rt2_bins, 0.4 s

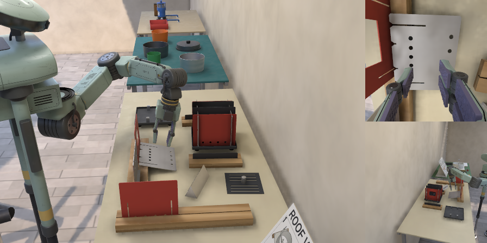R 561 -118 98, -19 10 -98, 88 -42 -22, 40. Base. Camera -16 -1260 805, 45 77 -45, 86 -51 -2

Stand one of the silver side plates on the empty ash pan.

0 116 125 89 131 132 125 170 128 128 128
